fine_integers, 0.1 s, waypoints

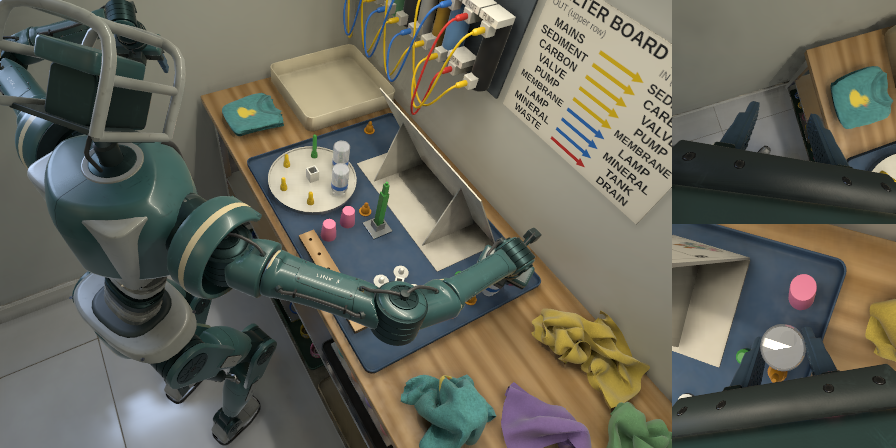R 500 -636 929, 41 2 -91, 7 -100 1, 44. L 398 391 1091, 35 24 -91, 57 -82 0, 59. Base. Camera -227 -614 1877, 51 31 -80, 58 -81 6
49958,-63552,92873,-30598,-1047,-6659,4369,39803,39077,109074,-28108,-8848,-6221,5870,0,0,0

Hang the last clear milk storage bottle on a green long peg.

49732,-62485,97090,-30621,-1253,-6693,3861,39879,39039,109088,-28109,-8849,-6222,5924,11,-23,-4
